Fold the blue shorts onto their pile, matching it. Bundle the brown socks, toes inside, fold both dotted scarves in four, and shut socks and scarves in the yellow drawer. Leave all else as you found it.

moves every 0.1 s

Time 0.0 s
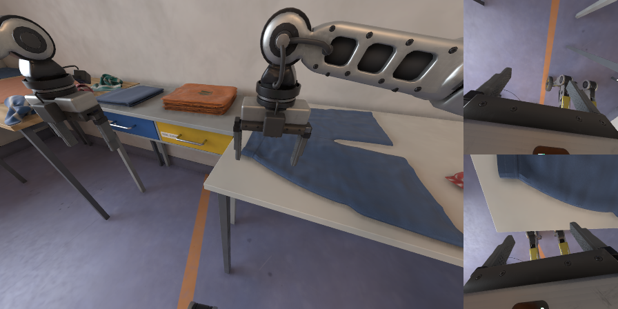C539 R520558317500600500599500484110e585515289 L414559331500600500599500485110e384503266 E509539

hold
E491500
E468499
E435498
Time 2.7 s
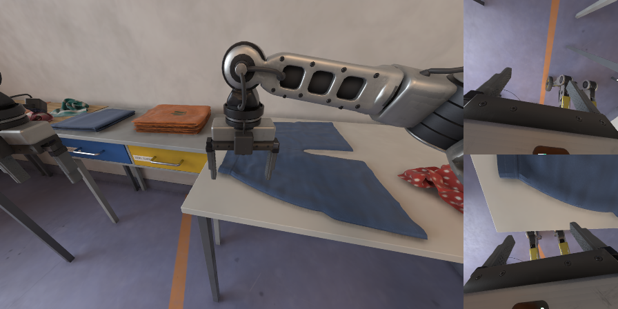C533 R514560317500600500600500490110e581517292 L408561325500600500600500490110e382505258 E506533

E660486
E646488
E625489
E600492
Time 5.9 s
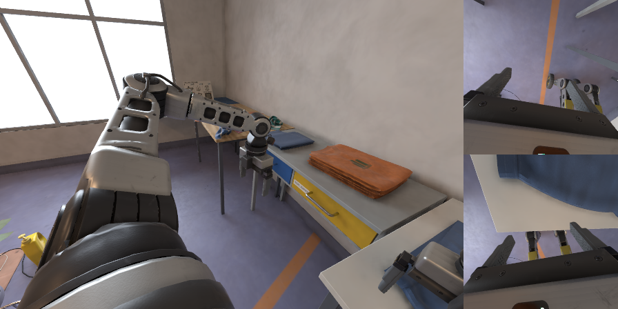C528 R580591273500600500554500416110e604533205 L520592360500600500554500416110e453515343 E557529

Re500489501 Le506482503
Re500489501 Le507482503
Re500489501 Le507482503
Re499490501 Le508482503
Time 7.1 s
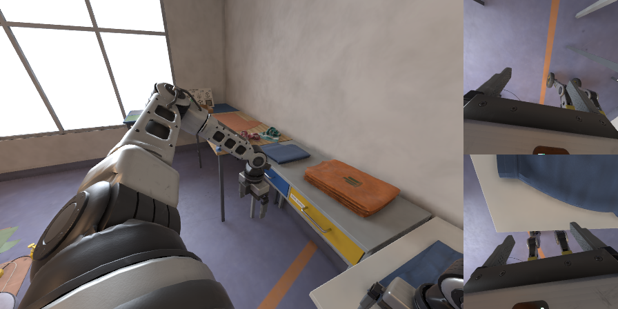C528 R580616273500600500554500416110e603545206 L520617360500600500554500416110e463519347 E557529

Re499496500 Le504494501
R500499500 L501498500
Re500497500 Le502497500
hold
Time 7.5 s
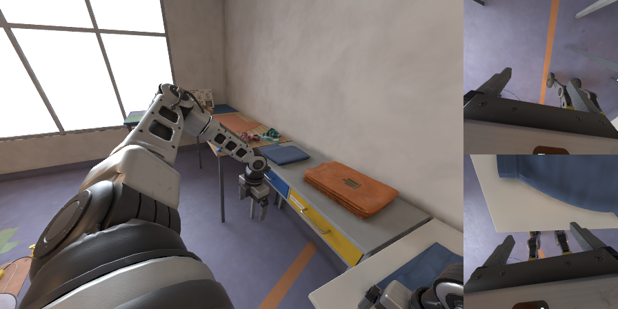C528 R580619273500600500554500416110e603547206 L520620360500600500554500416110e465520347 E557529

hold
hold
E495502
E475509
E444521
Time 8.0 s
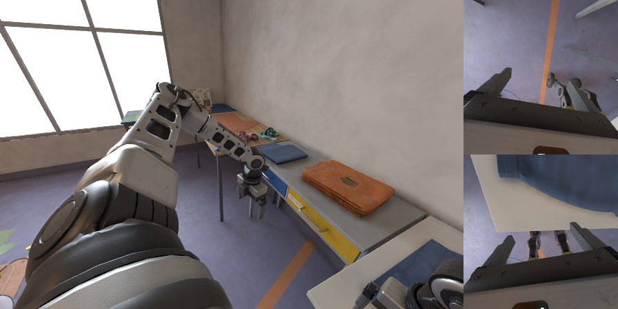C529 R579619275500600500557500418110e604547209 L516619361500600500557500418110e461520346 E556529

E410535
E383546
E369551
E370551
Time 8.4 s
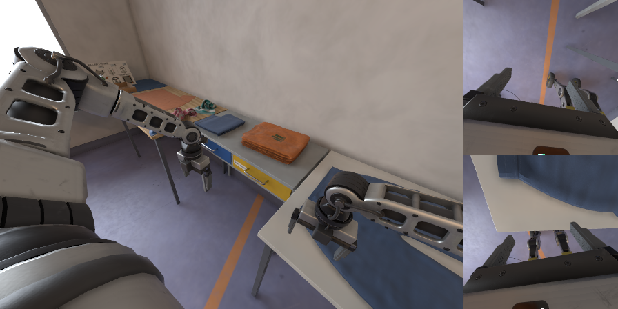C537 R556615300500600500582500443110e603543248 L467616358500600500582500443110e421517325 E535537

E387544
E418532
hold
hold
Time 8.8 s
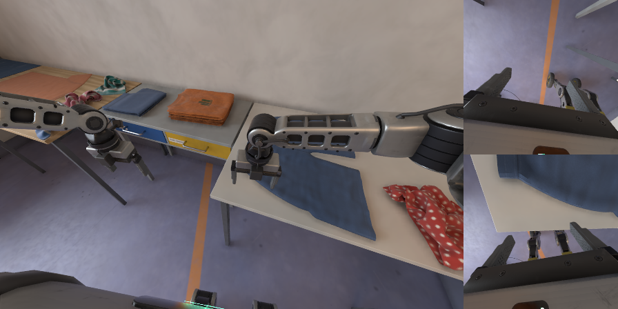C548 R517611320500600500599500488110e582539295 L411612330500600500599500488110e386513279 E507548

hold
hold
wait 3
E495500
E476497
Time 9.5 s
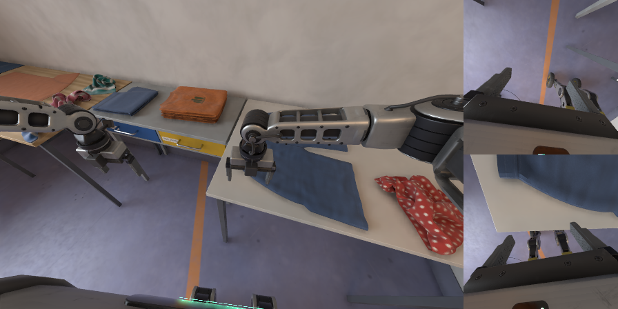C548 R514611320500600500600500490110e581539297 L408612328500600500600500490110e384513276 E506549

E445492
E411487
E383482
E366480
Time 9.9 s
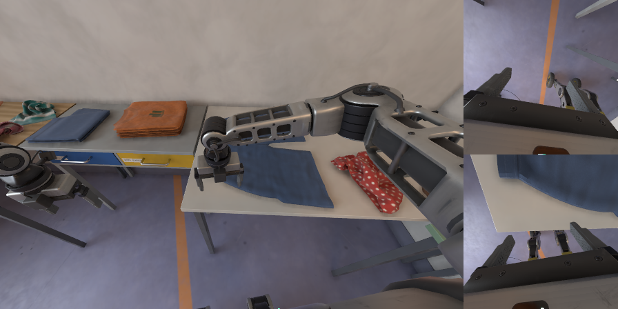C546 R486612319500600500598500521110e556540318 L383613294500600500598500522110e376513237 E488546

E362479
E373481
E396484
E431489
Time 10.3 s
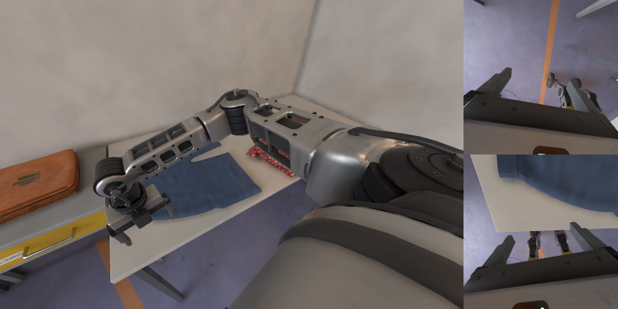C542 R444614300500600500575500566110e507542333 L366615227500600500575500566110e388515175 E459542

hold
hold
hold
hold
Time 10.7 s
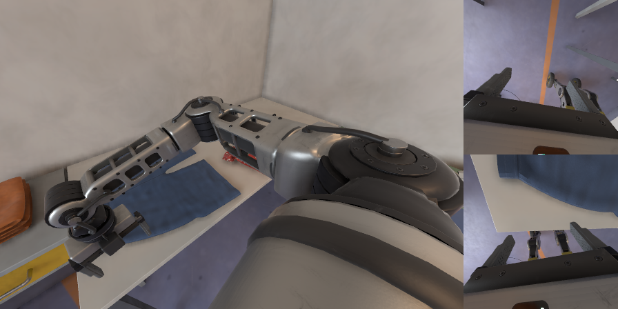C540 R433614288500600500562500578110e488542332 L369615203500600500562500579110e399516155 E448540

hold
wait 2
Re502510499
Re507525499
Re510535497
